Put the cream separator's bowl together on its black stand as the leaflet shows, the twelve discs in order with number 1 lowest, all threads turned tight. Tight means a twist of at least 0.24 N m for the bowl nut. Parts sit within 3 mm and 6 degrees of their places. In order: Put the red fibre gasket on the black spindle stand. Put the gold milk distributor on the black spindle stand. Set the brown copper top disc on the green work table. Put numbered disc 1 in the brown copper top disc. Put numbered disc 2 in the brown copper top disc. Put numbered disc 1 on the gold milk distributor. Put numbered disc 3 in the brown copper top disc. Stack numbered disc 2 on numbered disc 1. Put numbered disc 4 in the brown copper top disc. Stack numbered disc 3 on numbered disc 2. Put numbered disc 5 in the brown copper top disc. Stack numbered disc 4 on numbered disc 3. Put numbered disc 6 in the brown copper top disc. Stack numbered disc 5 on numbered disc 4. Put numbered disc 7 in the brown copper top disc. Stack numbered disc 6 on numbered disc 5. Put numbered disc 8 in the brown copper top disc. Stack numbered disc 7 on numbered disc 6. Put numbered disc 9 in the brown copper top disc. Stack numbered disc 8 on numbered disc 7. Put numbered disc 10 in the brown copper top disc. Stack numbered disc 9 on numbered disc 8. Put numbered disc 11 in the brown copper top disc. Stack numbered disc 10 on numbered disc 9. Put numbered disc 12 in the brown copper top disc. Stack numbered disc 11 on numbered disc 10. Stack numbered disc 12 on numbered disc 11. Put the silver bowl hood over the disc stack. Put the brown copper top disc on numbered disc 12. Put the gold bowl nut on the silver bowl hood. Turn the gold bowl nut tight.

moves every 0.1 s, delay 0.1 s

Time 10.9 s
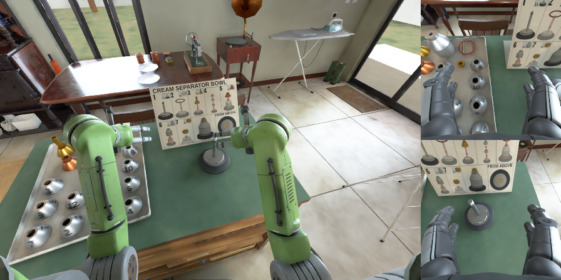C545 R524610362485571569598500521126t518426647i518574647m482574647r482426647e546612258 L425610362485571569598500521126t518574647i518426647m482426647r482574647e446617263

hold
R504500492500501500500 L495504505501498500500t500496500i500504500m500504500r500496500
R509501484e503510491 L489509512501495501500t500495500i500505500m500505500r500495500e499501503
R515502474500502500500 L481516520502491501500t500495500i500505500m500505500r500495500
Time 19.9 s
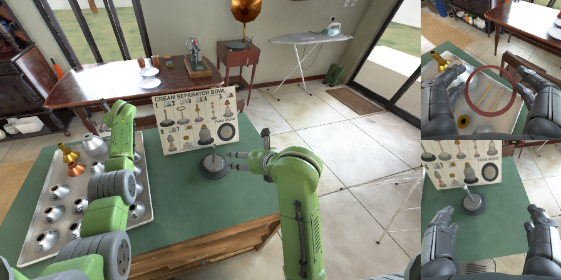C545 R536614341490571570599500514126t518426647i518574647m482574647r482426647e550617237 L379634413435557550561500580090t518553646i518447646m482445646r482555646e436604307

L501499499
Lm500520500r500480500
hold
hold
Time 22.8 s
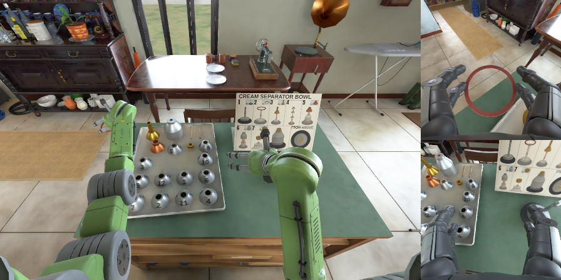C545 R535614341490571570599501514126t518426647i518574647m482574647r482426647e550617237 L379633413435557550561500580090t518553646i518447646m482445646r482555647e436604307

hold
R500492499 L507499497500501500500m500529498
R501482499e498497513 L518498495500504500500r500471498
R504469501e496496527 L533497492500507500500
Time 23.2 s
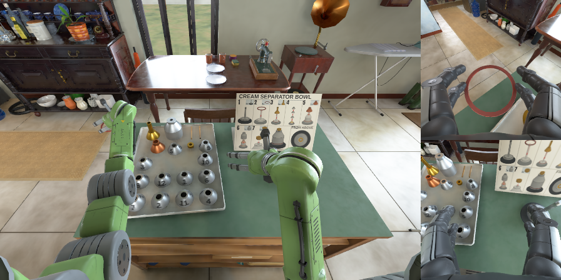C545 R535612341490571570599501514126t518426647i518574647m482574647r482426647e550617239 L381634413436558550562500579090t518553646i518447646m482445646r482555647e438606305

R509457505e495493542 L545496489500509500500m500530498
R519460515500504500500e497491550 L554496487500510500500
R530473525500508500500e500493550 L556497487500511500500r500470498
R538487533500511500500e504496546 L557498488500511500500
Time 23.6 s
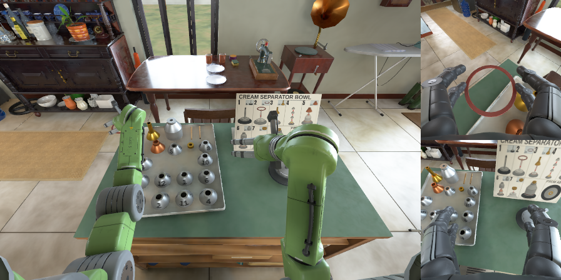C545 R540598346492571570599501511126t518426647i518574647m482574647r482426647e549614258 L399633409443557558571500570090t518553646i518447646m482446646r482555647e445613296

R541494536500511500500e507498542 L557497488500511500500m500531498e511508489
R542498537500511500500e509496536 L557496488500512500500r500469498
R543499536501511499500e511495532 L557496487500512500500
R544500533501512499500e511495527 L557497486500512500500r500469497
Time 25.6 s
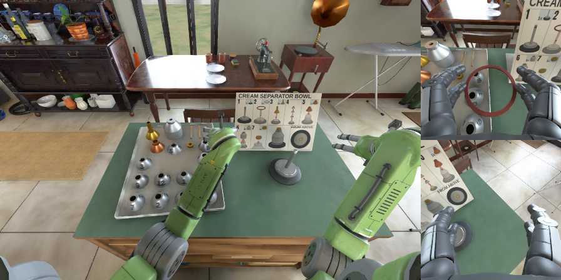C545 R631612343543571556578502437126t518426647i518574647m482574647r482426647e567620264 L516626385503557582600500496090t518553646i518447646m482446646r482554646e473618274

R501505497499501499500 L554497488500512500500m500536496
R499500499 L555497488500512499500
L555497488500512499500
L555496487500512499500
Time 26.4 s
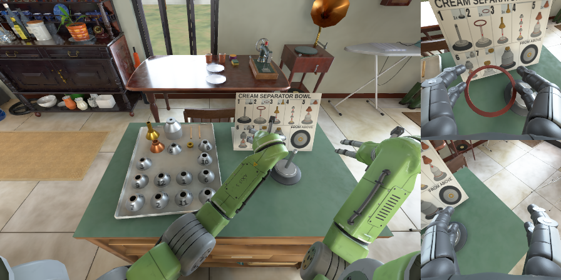C545 R632614342545571554577500436126t518426647i518574647m482574647r482426647e567621263 L563624375529558576593501464090t518553646i518447646m482446646r482554646e491610278

L544501490500516499500r500463496
L538507491500514499500
L533514492500509499500m500538495
L528522493
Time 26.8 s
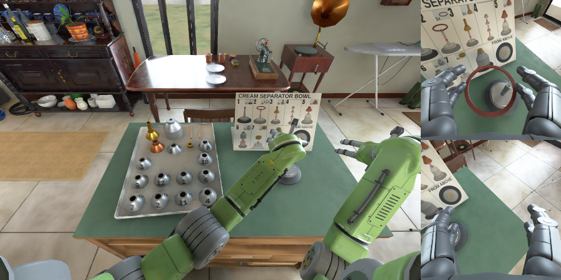C545 R632614342545571554577500436126t518426647i518574647m482574647r482426647e567621263 L583628371543558569585500447090t518553646i518447646m482446646r482554646e497606280

L522528495
L515535496m500538496r500462496
L508538497
L503540498
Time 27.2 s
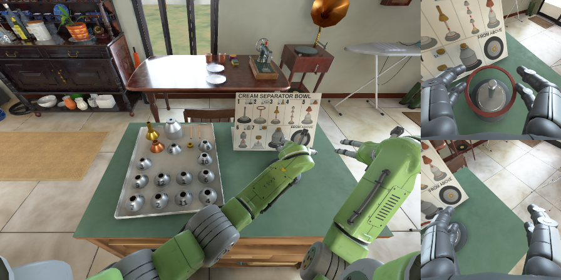C545 R632614342545571554577500436126t518426647i518574647m482574647r482426647e566621263 L591641369544558569584500446090t518553646i518447646m482446646r482554646e501608280

L499540499
L498536499m500539495r500461496
L498528499
L498518498
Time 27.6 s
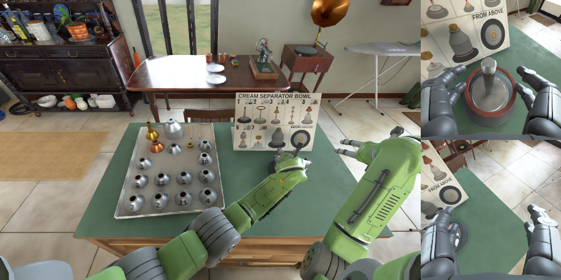C545 R632614342545571554577500436126t518426647i518574647m482574647r482426647e566621263 L592654369544558569584500446090t518553646i518447646m482446646r482554646e502611280

hold
hold
L499498499m500540495
Lr500460495
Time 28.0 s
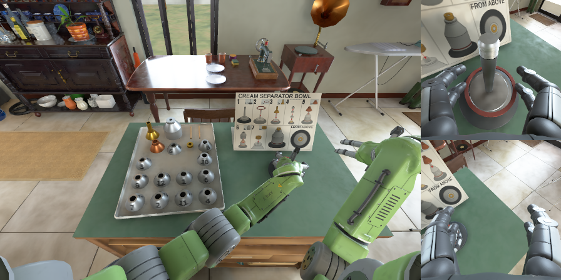C545 R632614342545571555577500436126t518426647i518574647m482574647r482426647e566621263 L591658369544558569584500446090t518553646i518447646m482446646r482554646e502612280

hold
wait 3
R497498499 L497498499m500541495r500459495
hold
L497499499
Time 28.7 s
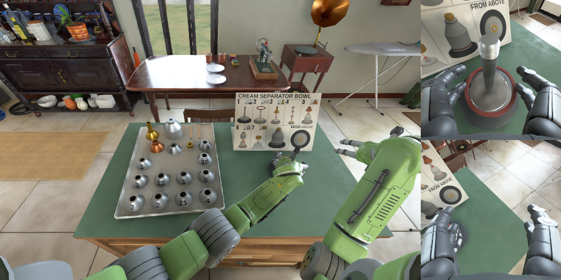C545 R631614342545571554577500436126t518426647i518574647m482574647r482426647e566621263 L591658369544557569584500446090t518553646i518447646m482446646r482554646e501612280

L498500499
Lr500458495
hold
hold
Lm500542495
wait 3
L491498494
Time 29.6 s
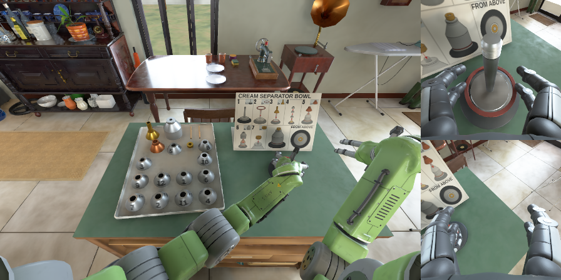C545 R631614342545571555577500436126t518426647i518574647m482574647r482426647e566621263 L591658369544558569584500446090t518553646i518447646m482446646r482554646e501612280

L481497489499501501500
L468496481497502502500
L459494476496502503500
R498498498 L453495472496502503500
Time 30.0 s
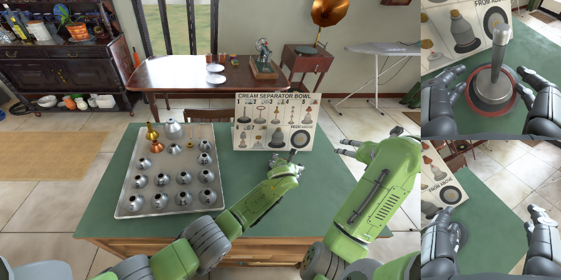C545 R631614342545571555577500436126t518426647i518574647m482574647r482426647e566621263 L582657364545560566583500444090t518553646i518447646m482446647r482555646e490619274

L450495471496503503500
L451494471496503503500m500487502r500514502
L451495472496502504500m500467504r500533504
L452496472495502504500m500467503r500533503
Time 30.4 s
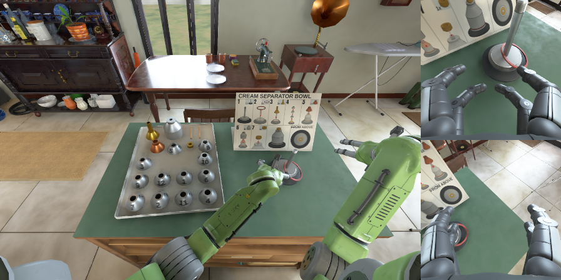C545 R631614342545571555577500436126t518426647i518574647m482574647r482426647e567621264 L563655353545565561581500441090t518554646i518447646m482475645r482526645e475625263

L452495472495502504500m500480500r500520500
Re500499500 L451495472495502504500e467506475
L451495471495503504500m500496500
L452495472495503503500
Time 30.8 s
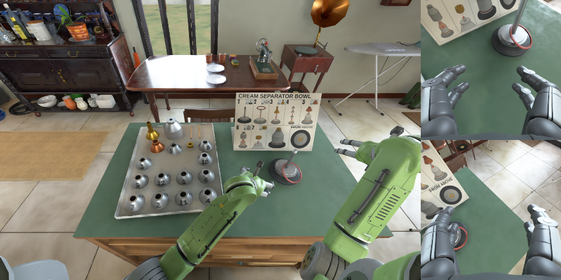C545 R632614342545571555577501436126t518426647i518574647m482574647r482426647e567621263 L543654341543571556579501438090t518553646i518447646m482449647r482552647e460627252

L455495474496502503500
L465496479497501503500
L476497485497501502500
L487499493
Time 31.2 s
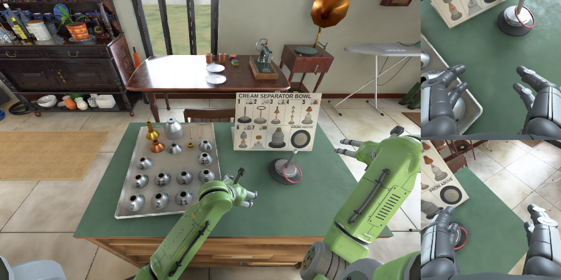C545 R632614342545571555577500436126t518426647i518574647m482574647r482426647e567621264 L527652332542575551577500436090t518553646i518447646m482447647r482553647e452626244

hold
L499500499500500501500
L499499499
hold
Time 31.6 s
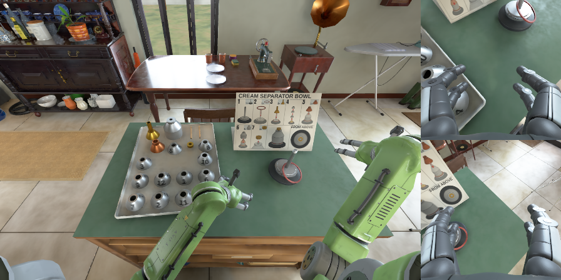C545 R632614342545571554577500436126t518426647i518574647m482574647r482426647e567621264 L525652331541576550576500435090t518553646i518447646m482447647r482553647e451626243

hold
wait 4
L499500499
hold
hold
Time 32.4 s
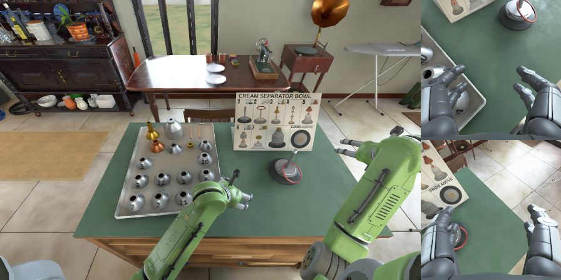C545 R632614342545571555577500436126t518426647i518574647m482574647r482426647e567621264 L525652331541576550576500436090t518553646i518447646m482447647r482553647e451626243

L499500499
hold
hold
R496490500t500505500i500495500m500495500r500505500 L492498506500499500500t500493500i500506500m500505500r500494500
R493482502501499500500 L483497514501497499500t500487500i500512500m500511500r500489500
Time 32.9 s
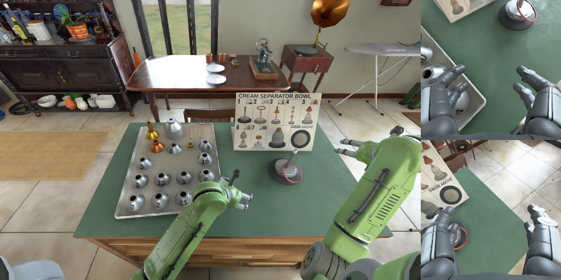C545 R631613342545571554577500436126t518427647i518572647m482572647r482428647e567620264 L524652332541577550577501436087t518552646i518448646m482448647r482552647e451626243

R490483503503494500500t500504500i500496500m500496500r500504500 L472496524501495499500t500488500i500512500m500512500r500488500
R489490503505489501500t500503500i500497500m500497500r500503500 L463496532501494500500t500493500i500511500m500511500r500489500
R488495504506485501500t500501501i500497501m500497501r500503501 L459495537501493500500t500497500i500505500m500505500r500495500
R487497506507483500500t500507502i500488503m500488503r500512503 L458495538501493500500t500497500i500504500m500504500r500496500
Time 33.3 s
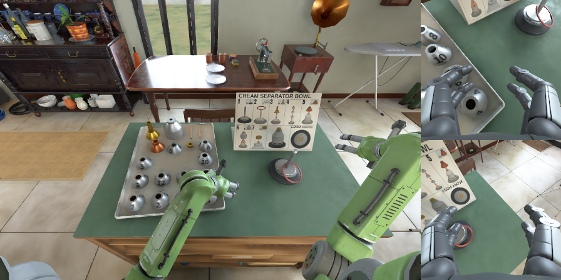C545 R627608344536568564585504447118t518432647i518567647m482567647r482433647e568619263 L511651344538576553581500442062t518540646i518461646m482461647r482539647e452626246

R485499507508482500500t500501500i500501500m500501500r500499500 L457495538501493500500t500498500i500504500m500504500r500496500
R484499507508483501500t500505500i500492501m500492501r500508501 L457494538501493500500t500492499i500512498m500512498r500488498
R483499507507483501500t500498499i500504498m500504498r500496498 L457495538502493500500t500498500i500503500m500503500r500497500
R483498508507483501500t500503500i500496500m500496500r500504500 L457495538502493500500t500501500i500497500m500497500r500503500
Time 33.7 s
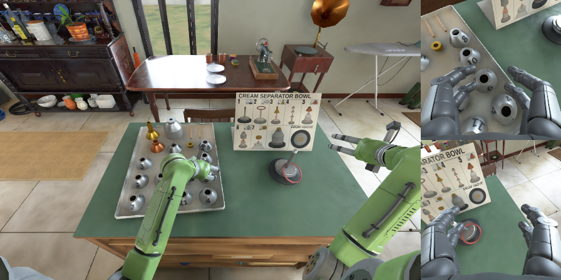C545 R620608348519561577595509470108t518437648i518561648m482561648r482439648e567621260 L493649361533575557586500450049t518534646i518469646m482469646r482531646e453625254

R483499508507483501500t500497499i500505498m500505498r500495498 L457495538501492500500i500494501r500506501
R483499508508482501500 L457494539501492500500
R484500508508482500500 L458494539502492500500
R484500508508483500500 L458494538502493500500
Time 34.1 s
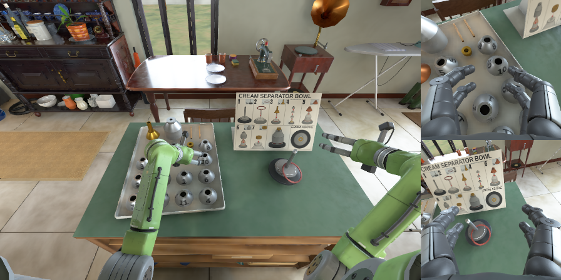C545 R613607352498552585599511495115t518434647i518565647m482565647r482435647e569622259 L476647377528574561591500459057t518537646i518464646m482463646r482537647e452623265

R485502507507483501500 L458494538502493500500
R486502506507483501500 L458494538501493500500
R487503506507483501500 L458495539501492500500
R487504507508483501500 L458495539502492500500
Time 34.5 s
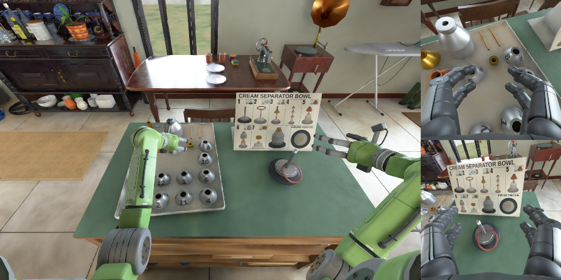C545 R607608356477544587597511520116t518434647i518565646m482565646r482435646e571623260 L459645393522573564595500468057t518537646i518464647m482463646r482537647e448619278

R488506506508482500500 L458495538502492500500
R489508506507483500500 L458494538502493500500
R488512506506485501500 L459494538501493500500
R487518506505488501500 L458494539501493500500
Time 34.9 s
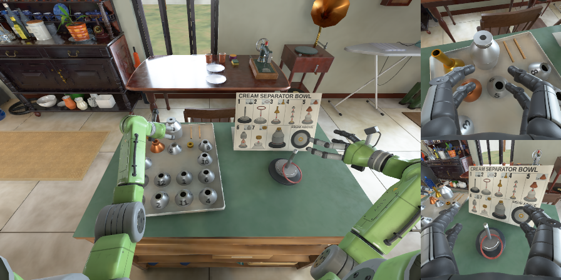C545 R602612358457535583590508543116t518434647i518565646m482565646r482435646e575624263 L441643410516572567597500477057t518537646i518464647m482463646r482537647e442612292

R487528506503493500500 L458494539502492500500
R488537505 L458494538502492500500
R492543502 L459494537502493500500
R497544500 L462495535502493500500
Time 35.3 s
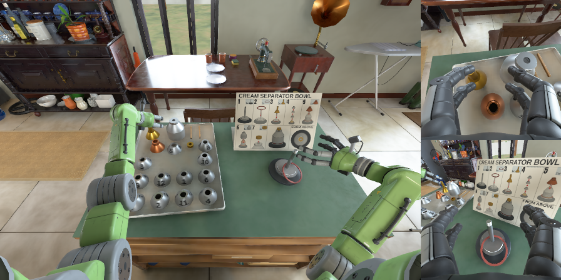C545 R597626361451533581587507549116t518434647i518565646m482565646r482435646e572628261 L424641426510571569599499487057t518537646i518464647m482463646r482537647e435601307

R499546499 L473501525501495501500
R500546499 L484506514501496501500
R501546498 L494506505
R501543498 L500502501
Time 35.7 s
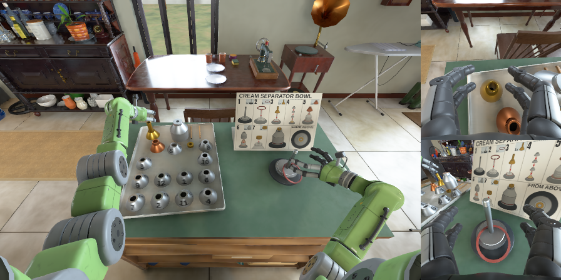C545 R597645361451533581587507549116t518434647i518565646m482565646r482435646e570633259 L415643434506571570600499492057t518537646i518464647m482463646r482537647e431593314

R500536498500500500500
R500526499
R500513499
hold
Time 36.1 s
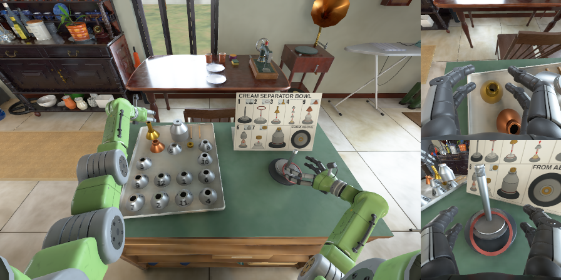C545 R597657361451532581587507550116t518434647i518565646m482565646r482435646e570635259 L415643434505570571600500492057t518537646i518464647m482463646r482537647e431593315

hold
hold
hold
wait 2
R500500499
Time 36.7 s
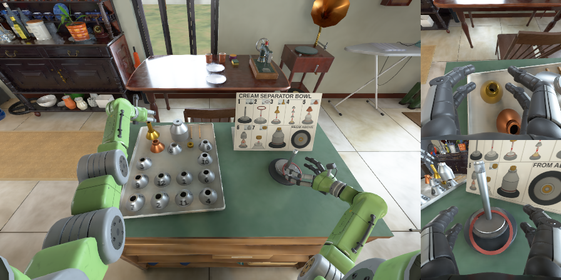C545 R597657361451533581587507549116t518434647i518565646m482565646r482435646e570635259 L416643434505570571600500492057t518537646i518464647m482463646r482537647e431593315

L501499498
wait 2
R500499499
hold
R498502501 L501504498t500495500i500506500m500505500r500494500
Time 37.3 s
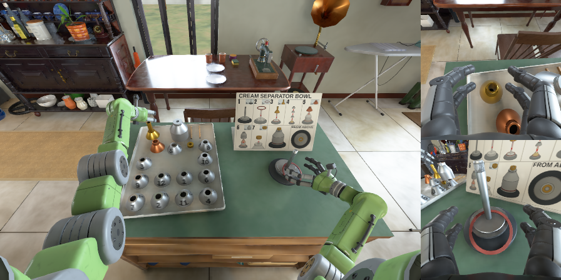C545 R597657361451533581587507549116t518434647i518565646m482565646r482435646e570635259 L416643434505570571600500492057t518537646i518464647m482463646r482537647e432594315

R495507504500500499500 L503512497t500489500i500511500m500511500r500489500
R495512504 L504520497t500488500i500512500m500512500r500488500
R497515502499500499500 L503523498t500488500i500512500m500512500r500488500
R499512500 L501518498t500489500i500512500m500512500r500488500
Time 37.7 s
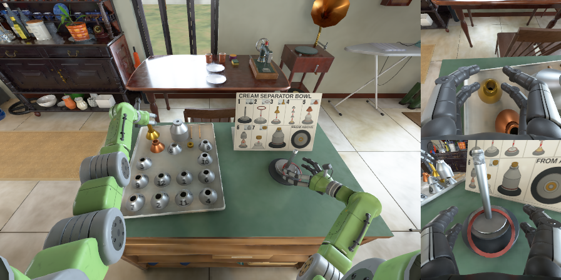C545 R596662362451534581587507550116t518434647i518565646m482565646r482435646e569636260 L417650434505571571600500492033t518524646i518476647m482475646r482525647e432596315

R500506499 Lt500495500i500504500m500505500r500495500
Lt500495499i500508498m500508498r500492498
Lt500490496i500515494m500515494r500485494
L500499498t500485494i500523490m500523490r500477490
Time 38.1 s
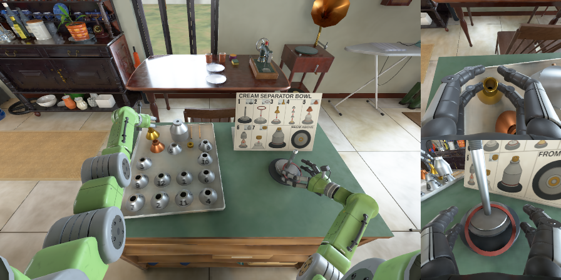C545 R596663362451534581587507549116t518434647i518565646m482565646r482435646e569636260 L417653434505571571600500492012t518515645i518487645m482482646r482517646e432597315

Lm500523490r500477489
Li500510495r500478490
Lt500501500i500499501m500513495r500487495
Lt500508503i500490504m500503499r500497499
Lt500508503i500488505m500502500r500498500
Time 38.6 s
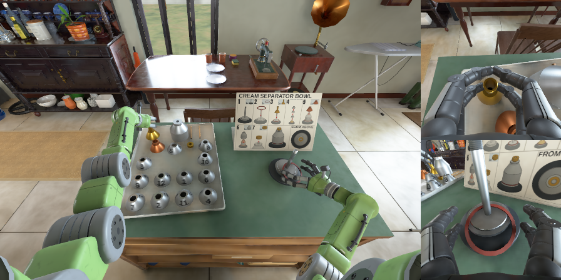C545 R596663362452534581587507549116t518434647i518565646m482565646r482435646e569636260 L417653434505571571600500492000t518510643i518496641m482482645r482517646e432597315

L500495498t500503501i500495502m500506498r500494498
L500489498t500493497i500509496m500516494r500484494
L500481498t500487494i500518491m500523490r500477489
L500474498t500490496i500515493r500477490
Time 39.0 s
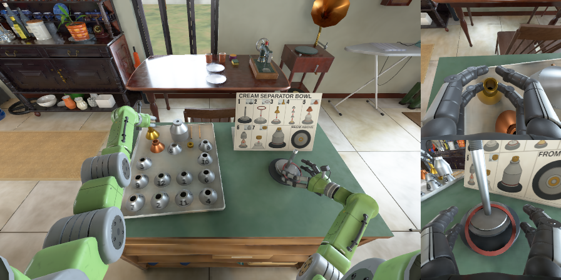C545 R596663362452534581587507549116t518434647i518565646m482565646r482435646e569636260 L417651434505570571600500492001t518511643i518493642m482482646r482517646e432596314

L500473498i500508496r500478490
L500477498t500501501i500499501m500513495r500487495
L500486497t500508503i500489504m500503499r500497499
L500492498t500509503i500488505m500502500r500498500
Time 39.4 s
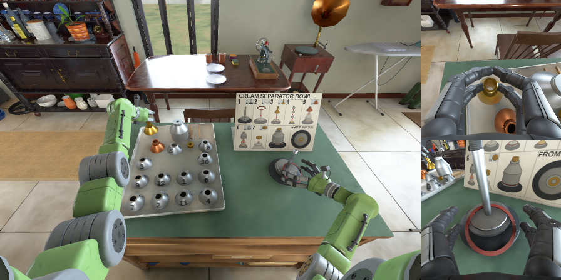C545 R596663362452534581587507549116t518434647i518565646m482565646r482435646e569636260 L417641434505570571600500492000t518509643i518496641m482482646r482517646e432594314

Lt500504501i500494502m500506498r500494498
Lt500494497i500509496m500516494r500484494
Lt500486494i500519491m500523490r500477489
Li500516492
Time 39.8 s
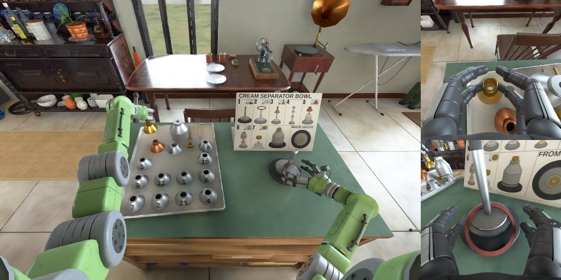C545 R596663362452534581587507549116t518434647i518565646m482565646r482435646e569636260 L417640433505571571600500492003t518512643i518493642m482482646r482517646e432593314

Lt500494498i500508496r500478490
Lt500502501i500498501m500512495r500488495
L500499498t500509504i500488505m500502500r500498500
Lt500509503
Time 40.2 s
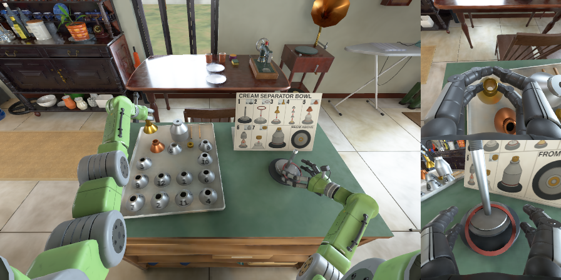C545 R596663362452534581587507549116t518434647i518565646m482565646r482435646e569636260 L417640433505570571600500492000t518510643i518495641m482482646r482516646e432593314

Lt500502500i500497501m500508497r500492497
Lt500492496i500511494m500518492r500482492
Lt500487494i500518491m500523489r500477489
Lt500490496i500514493m500522490
